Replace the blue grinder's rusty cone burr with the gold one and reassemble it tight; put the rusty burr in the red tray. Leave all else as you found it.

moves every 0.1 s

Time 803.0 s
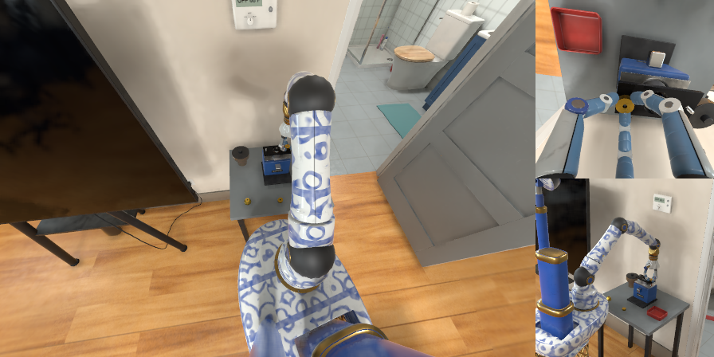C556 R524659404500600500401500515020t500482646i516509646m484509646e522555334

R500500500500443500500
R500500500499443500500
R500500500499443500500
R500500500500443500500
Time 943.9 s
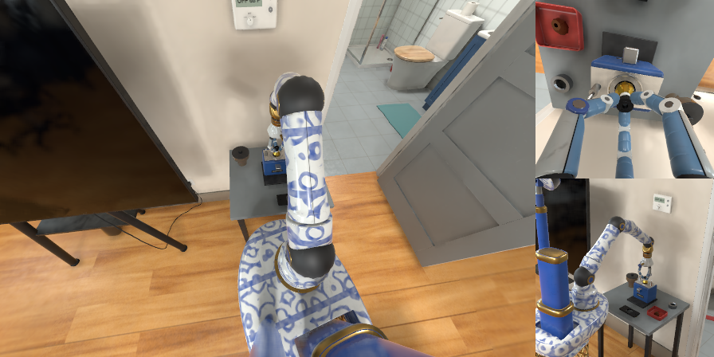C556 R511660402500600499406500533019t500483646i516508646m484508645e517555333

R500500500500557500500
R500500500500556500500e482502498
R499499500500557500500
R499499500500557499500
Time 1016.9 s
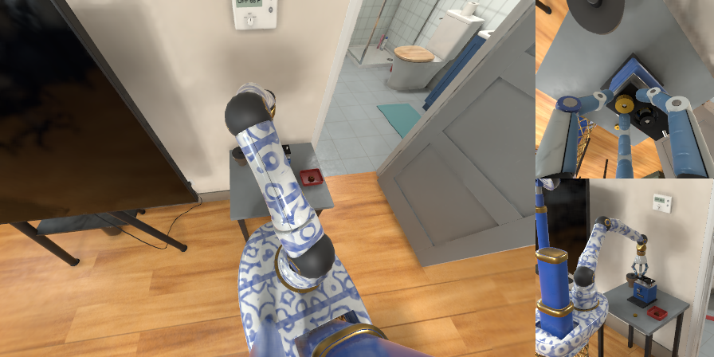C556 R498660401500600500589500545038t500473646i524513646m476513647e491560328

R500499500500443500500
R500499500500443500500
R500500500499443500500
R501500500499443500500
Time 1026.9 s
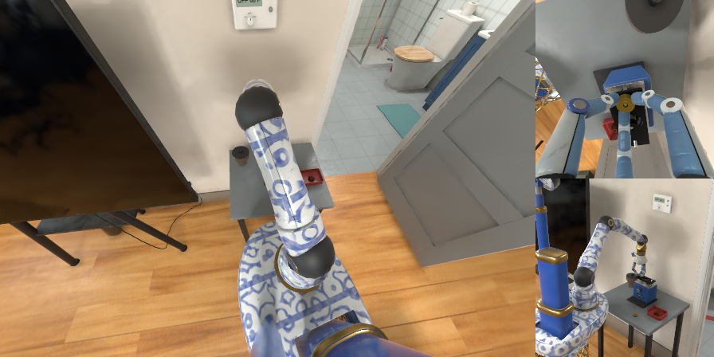C556 R498660400500600499564501577019t500483646i517510645m485508646e496558329

R500499501500551500500
R500499501501551500500
R500499502501552499500
R500499502500547499500
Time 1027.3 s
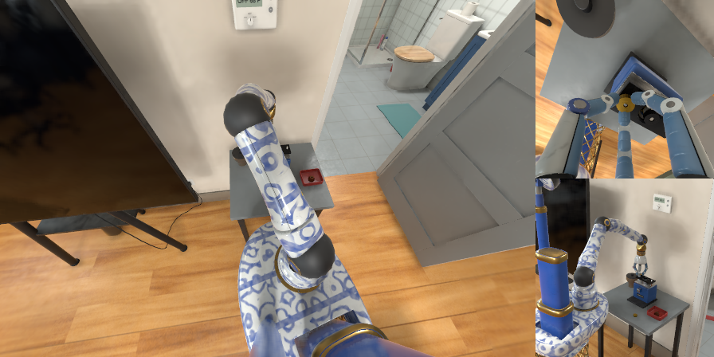C556 R498660400500600500599500514019t500483646i517509645m485508646e490561328

R501499502500529500500
hold
hold
R501499502501503499500
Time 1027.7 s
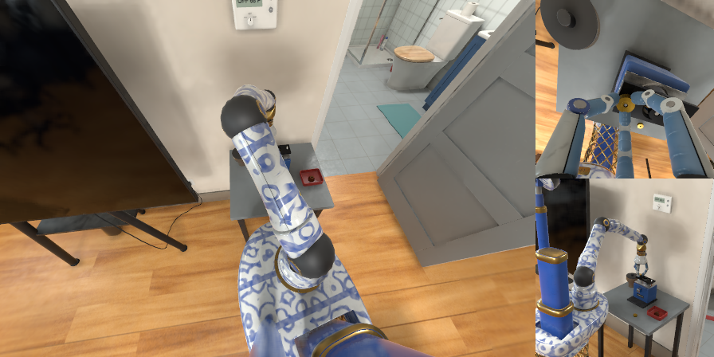C556 R498660400499600499600500497019t500483646i517509645m485509646e488562328

R501499501501517499500
R501499502500530500500m521485486
R502499502500524500500
hold
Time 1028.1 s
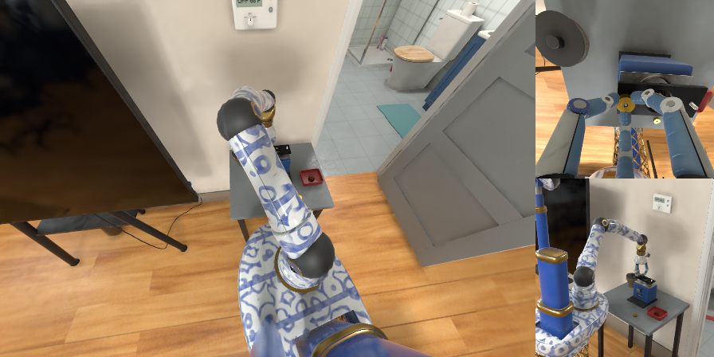C556 R498660400500600500595500468019t500483646i517508645m486509646e486563327

hold
Rt500518490i477491487m519484486
R502499502500503500500
R502499502500518500500
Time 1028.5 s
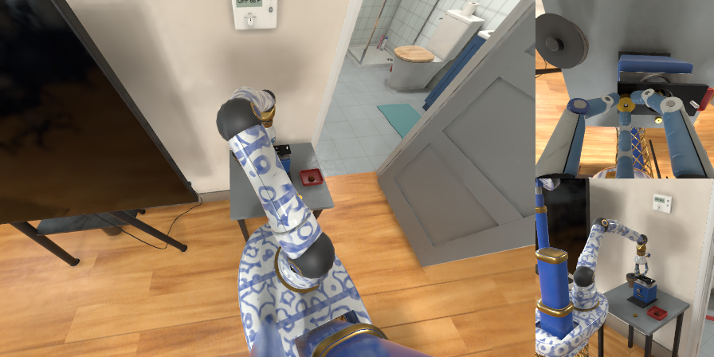C556 R498660400499600500593500462019t500483646i518508645m486509646e486563328

R502499502500530499500
R502499501500524499500
Ri476493487m518483487
hold
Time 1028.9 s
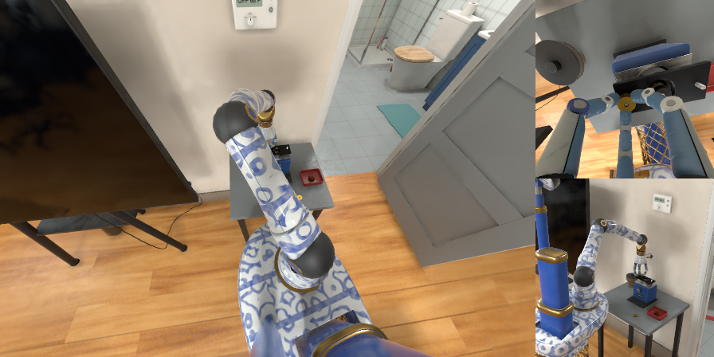C556 R497660400500600499580500440019t500484646i519507645m487509645e484565327

R503499502501501500500i474494486m516483487
hold
hold
R503499502500513500500e494505500
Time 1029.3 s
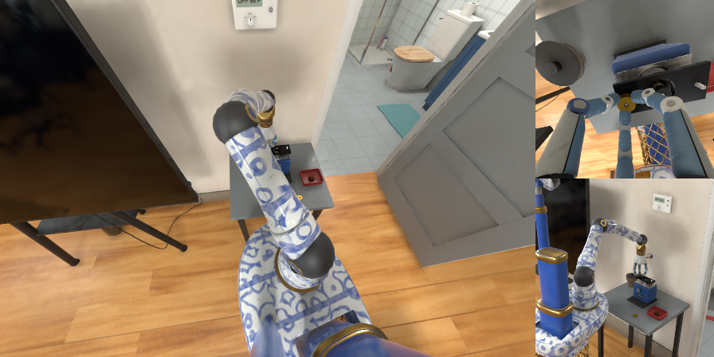C556 R497660400499600500578500438019t500484646i519508645m486508645e484565327

R503498501500524500500i473495486m516483487
R503498501500519499500
hold
hold
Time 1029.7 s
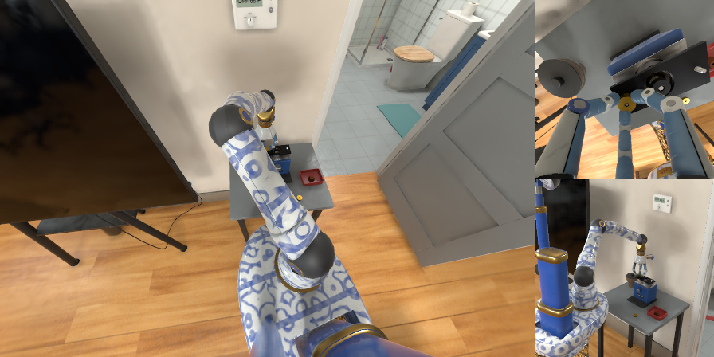C556 R497660400500600500564500423019t500484646i519507645m486508645e481567327

hold
Rt500509496i486496494m509491495
Rt500501500i499500500m501500500
R504499501t500499500i500501500m499500500
Rt500499500i501502500m499500500
Rt500499499i502502500m499500499
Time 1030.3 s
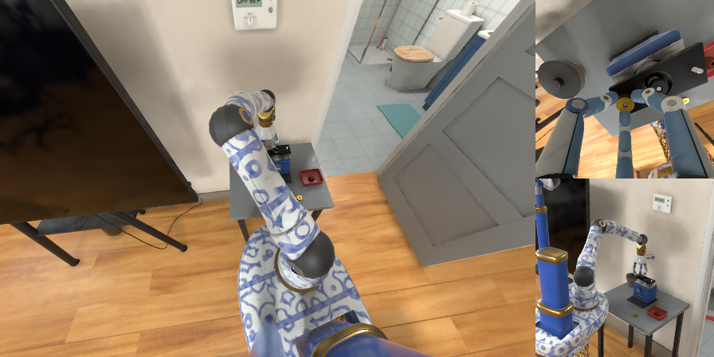C556 R498660401500600500563500423024t500480647i520508646m483510647e481567327

Rt500499499i503502500m499501499
Rt500493499i505504500m494504499
Rt500491500i503504501m493505500
Rt500493500
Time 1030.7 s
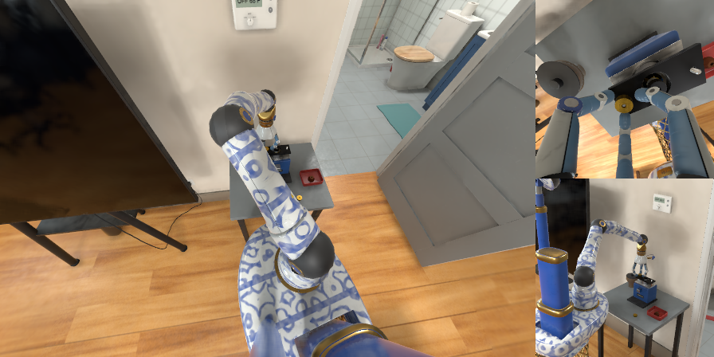C556 R498660401500600500563500423037t500473646i524512646m478513646e481567327

Rt500498501i500502501m497501501
hold
Rt500501500i500502500
Ri500502500
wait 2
Rt500505500i496498500m504498500
hold
